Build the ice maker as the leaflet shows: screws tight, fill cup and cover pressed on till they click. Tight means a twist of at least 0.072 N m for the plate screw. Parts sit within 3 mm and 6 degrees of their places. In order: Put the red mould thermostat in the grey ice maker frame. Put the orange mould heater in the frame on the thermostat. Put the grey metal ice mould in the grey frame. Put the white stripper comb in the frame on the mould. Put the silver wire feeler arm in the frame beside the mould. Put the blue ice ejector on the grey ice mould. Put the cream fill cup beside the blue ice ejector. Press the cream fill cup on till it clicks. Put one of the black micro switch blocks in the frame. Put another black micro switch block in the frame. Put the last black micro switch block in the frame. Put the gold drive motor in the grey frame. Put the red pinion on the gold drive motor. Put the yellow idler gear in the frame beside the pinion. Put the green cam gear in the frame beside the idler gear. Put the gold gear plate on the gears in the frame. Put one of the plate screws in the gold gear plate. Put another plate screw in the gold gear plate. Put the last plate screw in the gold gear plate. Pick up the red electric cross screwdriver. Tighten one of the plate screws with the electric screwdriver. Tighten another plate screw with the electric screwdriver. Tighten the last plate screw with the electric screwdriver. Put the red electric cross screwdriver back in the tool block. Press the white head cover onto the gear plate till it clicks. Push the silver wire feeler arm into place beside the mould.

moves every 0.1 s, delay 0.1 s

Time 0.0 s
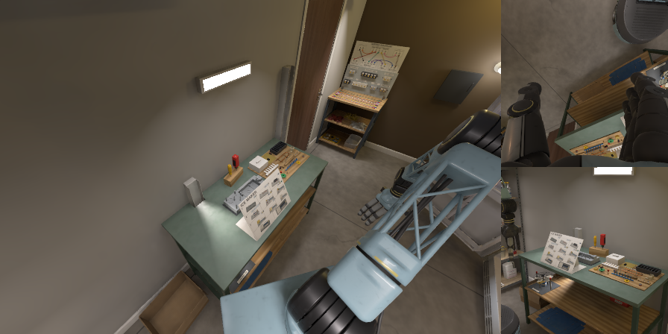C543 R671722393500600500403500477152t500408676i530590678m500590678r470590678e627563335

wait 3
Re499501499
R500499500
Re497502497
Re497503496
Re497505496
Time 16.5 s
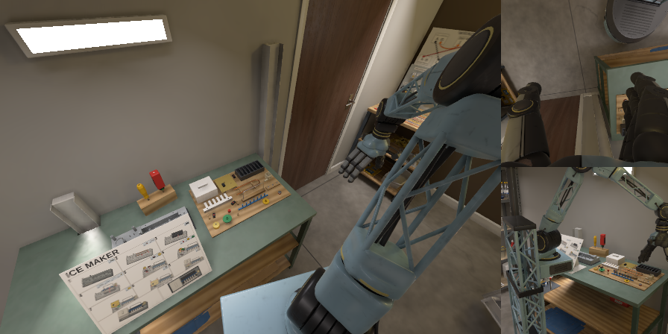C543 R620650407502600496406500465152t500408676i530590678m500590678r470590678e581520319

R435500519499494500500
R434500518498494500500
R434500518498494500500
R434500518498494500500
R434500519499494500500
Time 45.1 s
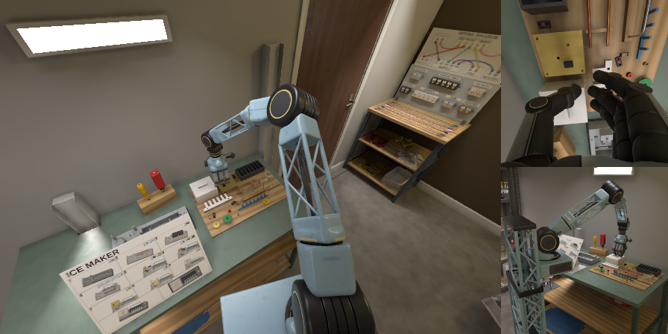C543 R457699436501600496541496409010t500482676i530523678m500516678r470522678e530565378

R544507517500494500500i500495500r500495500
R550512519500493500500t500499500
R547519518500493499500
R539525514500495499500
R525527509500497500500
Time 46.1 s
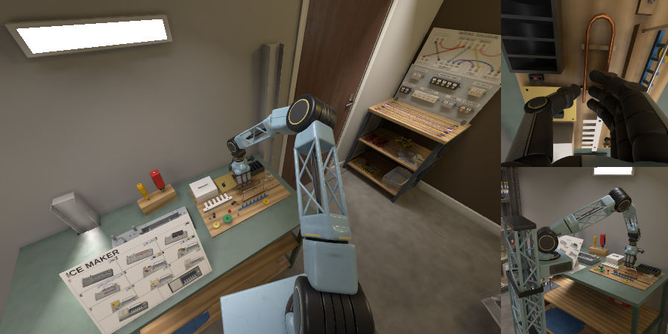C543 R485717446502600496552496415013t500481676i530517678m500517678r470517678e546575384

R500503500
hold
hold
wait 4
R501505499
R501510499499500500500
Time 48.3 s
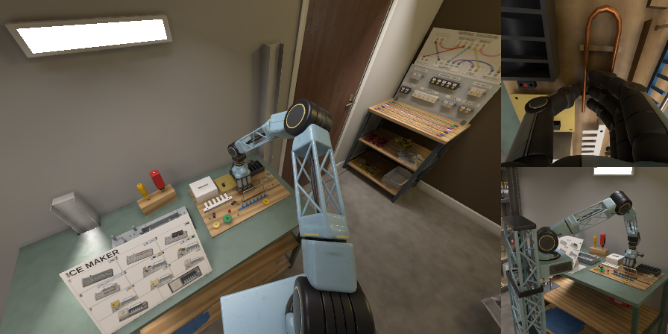C543 R485724446502600496552495415009t500483676i530515678m500515678r470514678e545579386

Rt500499500i500495500m500495500r500495500
Rt500499500i500499500m500498500r500500499
Rt500510496i500496498m500496498r500496498
Rt500521491i500492496m500493496r500492496
Rt500528486i500487494m500488494r500488495
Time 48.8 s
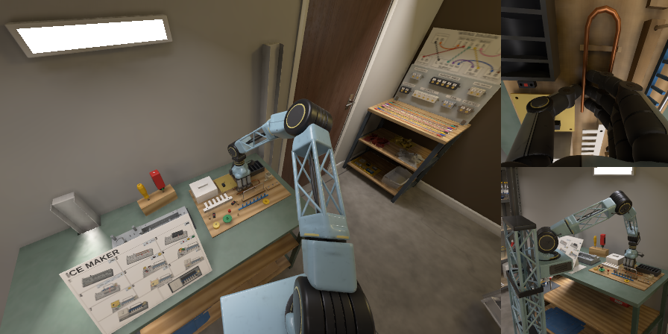C543 R485724446502600496552495415002t500485676i530511678m500511678r470511678e545579386

Rt500525486
Rt500524487i500486494m500487494r500486494
hold
hold
R500492500
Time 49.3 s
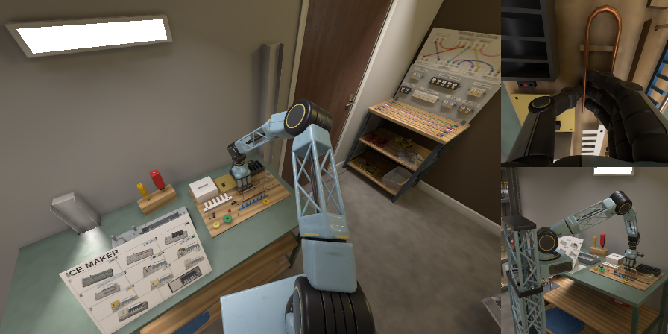C543 R485724446502600496552495415000t500487675i530511678m500511678r470511678e545579386

R499483499
R494470495
R487463490501500500500
R473458482502500501500
R461460472503500502500
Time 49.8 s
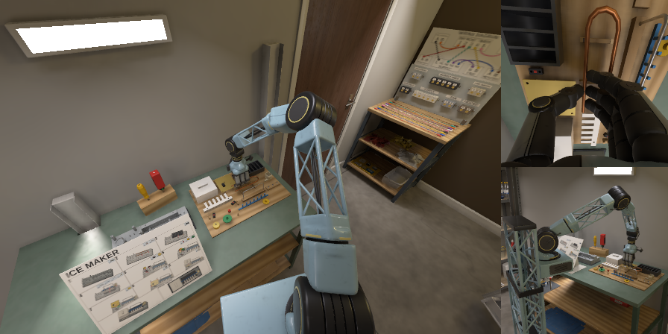C543 R481712443501600497552496415000t500487675i530511678m500511678r470511678e545572383

R451468465503500502500
R446477462504499502500
R444485461504499503500
R444490460505500503500
R443493459505500504500
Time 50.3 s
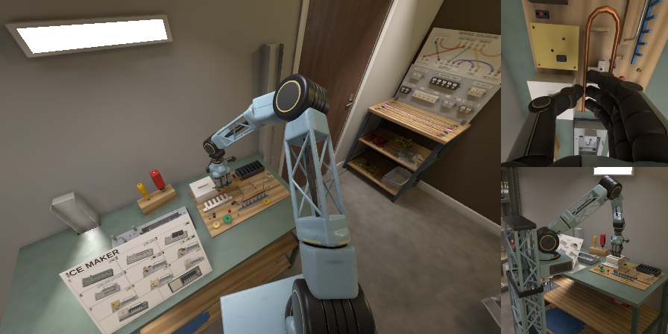C543 R453698424497600505553506415000t500487675i530511678m500511678r470511678e529555372

R442496459505500504500
R443498459506500504500
R444499459506500504500
R443499459506499504500
R443500460506499504500
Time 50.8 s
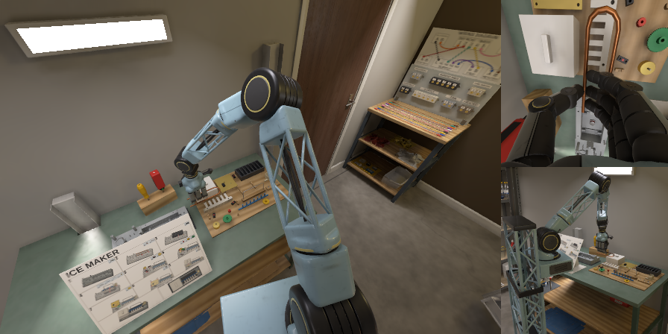C543 R427697405491599514552517416000t500487675i530511678m500511678r470511678e512550364

R443500459506500504500
R443500459505500504500
R444499460505500503500e456501474
R446501462505500503500
R452504465504500503500
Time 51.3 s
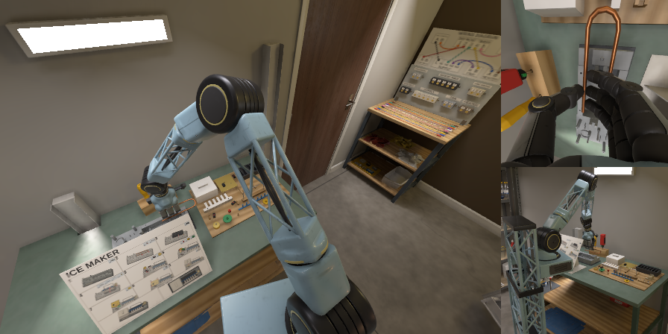C543 R398698385485596523551527418000t500487675i530511678m500511678r470511678e489548351

R459507470503499502500
R470511478502499502500
R478514485
R488515491501500501500
R494514495
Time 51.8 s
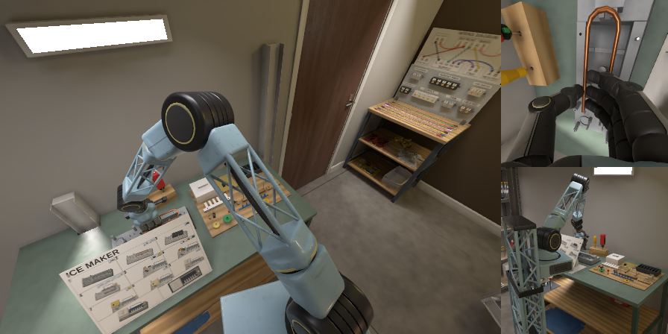C543 R381703373482595526551532420000t500487675i530511678m500511678r470511678e472552342

R499510499
R500506500
hold
hold
hold
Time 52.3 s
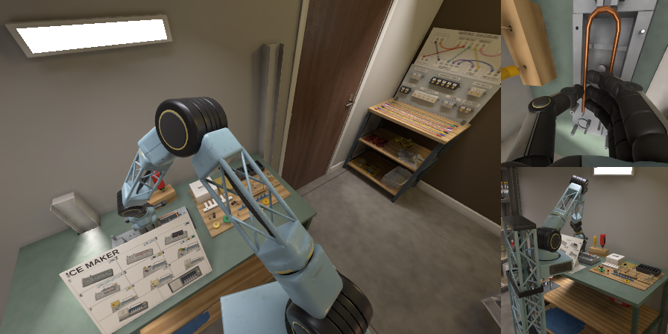C543 R380707372481595527551533420000t500487675i530511678m500511678r470511678e469555341

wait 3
R501505501500501499500
R501511501500501498500
R501517501
R500518500500500498500
R501515500
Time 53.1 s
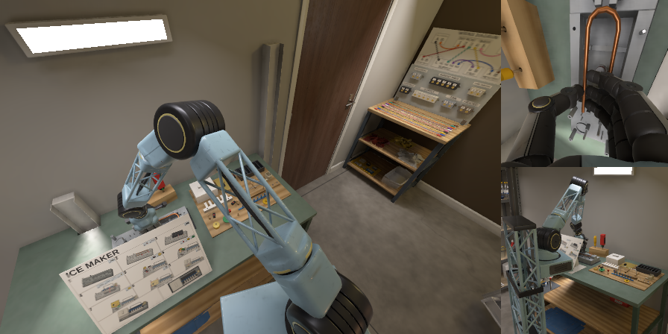C543 R380711372483595527550531420000t500487675i530511678m500511678r470511678e467558341

R500511500t500523488i500485493m500486494
R500507501
R500503500
R501501500
hold
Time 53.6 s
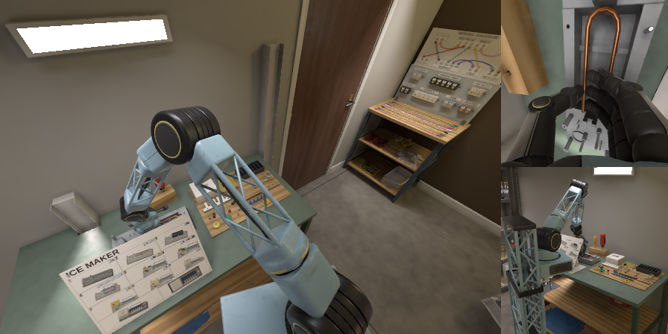C543 R380716373484595527551531420000t500487675i530511678m500511678r470511678e464561342

hold
hold
R500500500
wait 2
R500501500499500500500
R500503499
R501504500498500501500
R500504499
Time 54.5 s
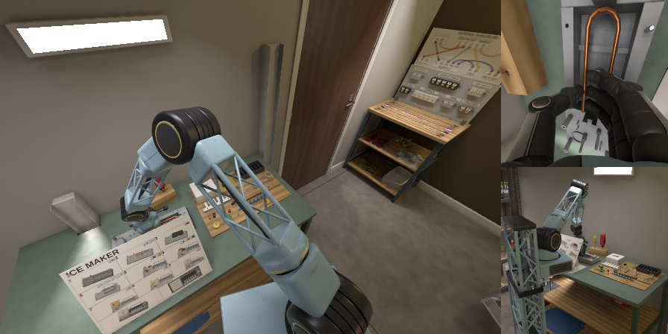C543 R380717373484595526551530419000t500487675i530511678m500511678r470511678e464562343

R501503500
R500503499499500500500
R500502500
hold
R500500500
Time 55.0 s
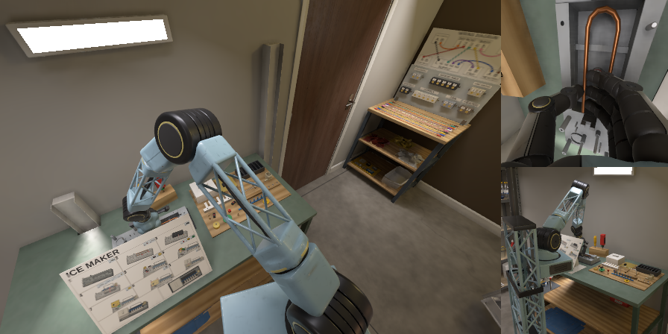C543 R380719372484596524550529419000t500487675i530511678m500511678r470511678e464563344

hold
hold
hold
Rt500496500i500504500m500504500r500504500
Rt500494500i500505500m500505500r500505500
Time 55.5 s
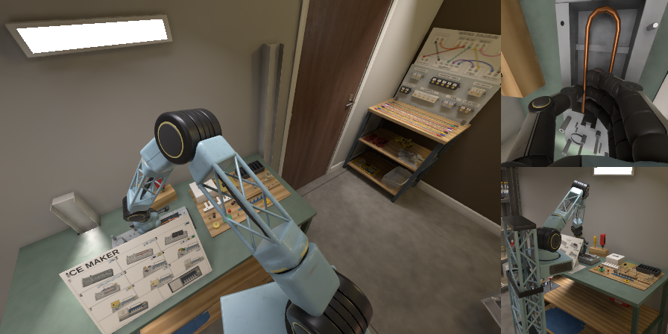C543 R380719372484596524550529419001t500487675i530511678m500511678r470511678e464563344

Rt500493500i500506500m500507500r500507500
Rt500496500m500504500r500504500
Rt500500501i500500501m500500501r500500501
Ri500498500m500498500r500498500
Rt500502500m500497500r500497500
Rt500502500
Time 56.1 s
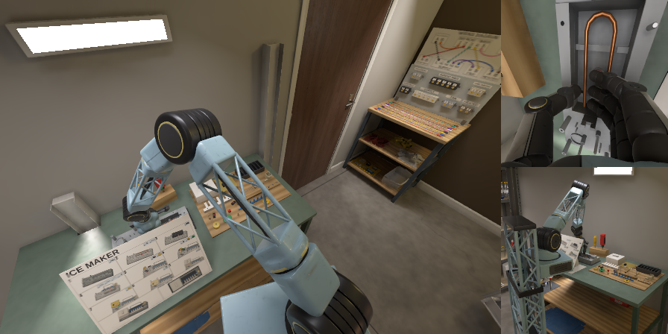C543 R380719372484596524550529419009t500483676i530515678m500515678r470515678e464563344

Rt500501500
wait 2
R501496500
R501492500
R500491500
R500494500
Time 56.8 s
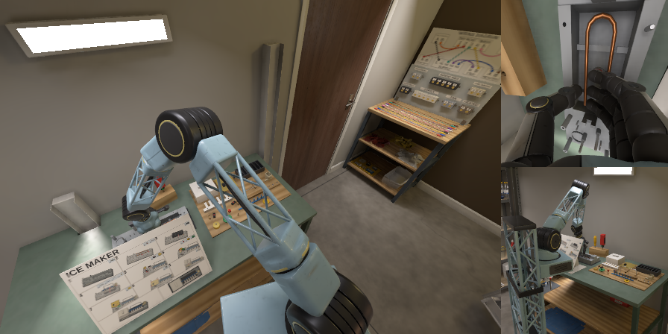C543 R380717372484596524550529419007t500484676i530515678m500514678r470514678e465562344

hold
hold
hold
R502492500t500496500i500504500m500504500r500504500
R505485499498500499500t500492500i500507500m500508500r500508500
R513481497493500495500t500489500i500510500m500511500r500511500
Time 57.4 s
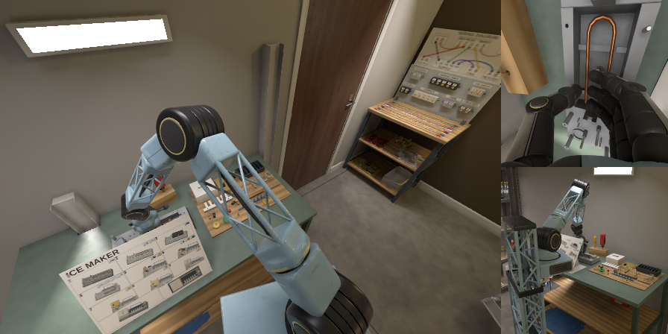C543 R381714372484596524550529419010t500482676i530516678m500516678r470516678e466561344

R521483496488500492500t500488500i500511500m500512500r500512500
R526490495483500489500t500488500i500512500m500512500r500512500
R527497494480500488500t500488500i500512500m500511500r500512500
R525504494481500489500m500508500
R522508495485499491500
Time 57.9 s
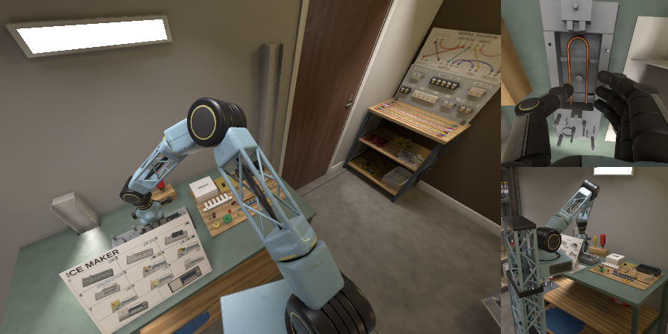C543 R393709369501600498553498415045t500465676i530534678m500534678r470534678e481566361

R516511495490499494500
R509512497495500496500
R504511499
R502507499499500499500
hold
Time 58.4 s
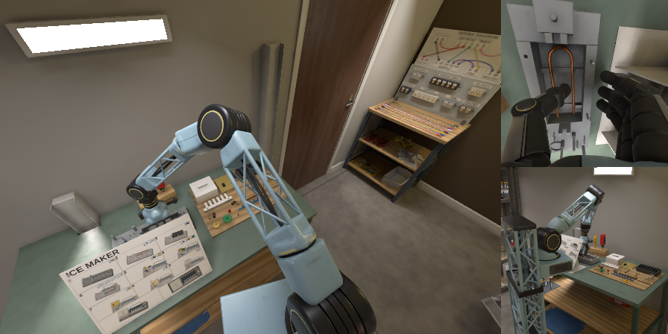C543 R398714367507599488553486416050t500462676i530536678m500535678r470536678e482573366

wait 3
R500500500
hold
hold
R500501500
R500503500
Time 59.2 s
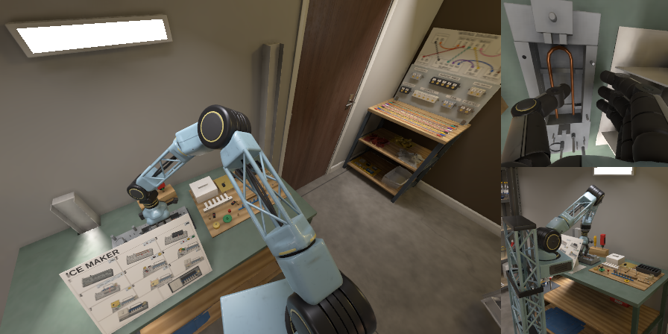C543 R397714367507599488553486416050t500462676i530536678m500535678r470536678e482573366

R500505500
R500506500
R500506500
R501506500
R501506500
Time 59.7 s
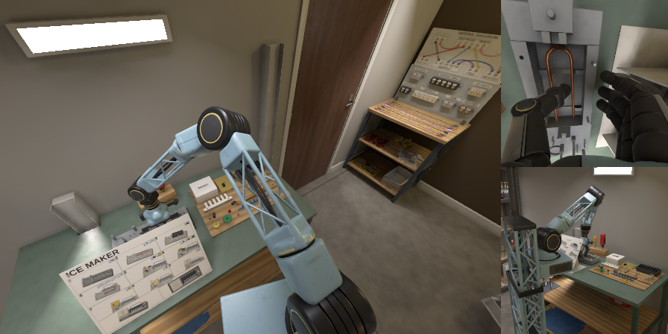C543 R397717367507599488553486416050t500462676i530536678m500535678r470536678e481574366

R500506500
R500506500
R500506500
R500506500
R500505500
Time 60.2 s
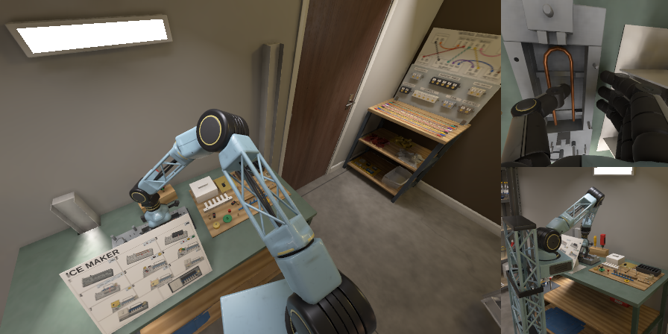C543 R397720367507599488553486416050t500462676i530536678m500535678r470536678e480577367

R500505499
R501504498
R502503496
R502501496
hold
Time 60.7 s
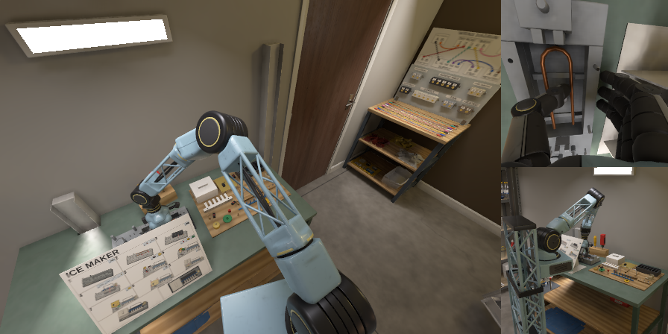C543 R398722366507599488553486416050t500462676i530536678m500535678r470536678e479577367

hold
hold
R500493500
R500486501
R501482501
R501485500
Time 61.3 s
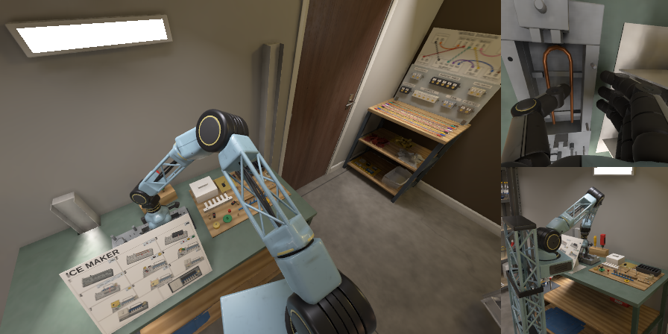C543 R398719366507599488553486416050t500462676i530536678m500535678r470536678e481574366

R501490499
R500493500
hold
hold
hold
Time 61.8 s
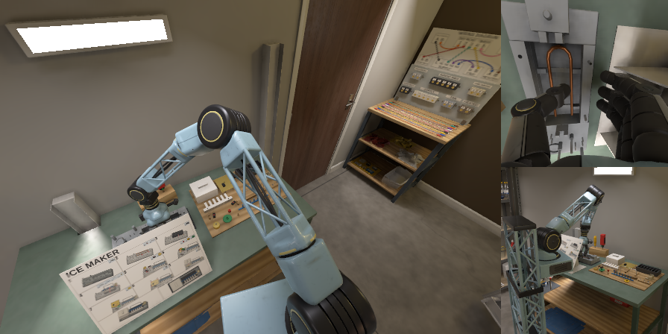C543 R398715366507599488553486416050t500462676i530536678m500535678r470536678e482572366

R505497503498500499500t500498500i500502500m500502500r500502500
R510495506495500498500t500495500i500505500m500506500r500505500
R515496512491500495500t500491500i500509500m500509500r500508500
R517499514488500493500t500489500i500511500m500511500r500511500
R517501514488500492500
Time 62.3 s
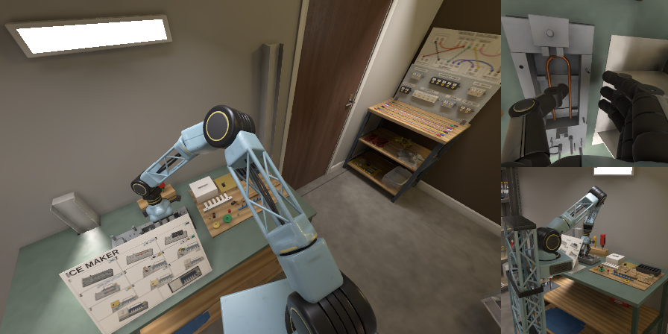C543 R402713369512597480552477418061t500457676i530541678m500542678r470541678e484575369

R515501512489500494500
R512502509492500495500
R510503507494500496500
R506503505
R504503503
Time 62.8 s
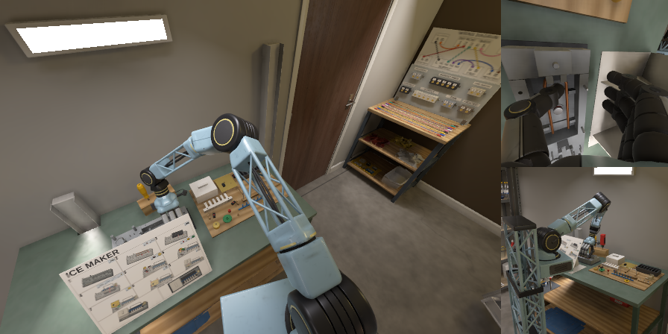C543 R409714374520592465549460423074t500451676i530548678m500548678r470548678e488586376

hold
hold
hold
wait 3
R500501500
R500503500499500499500
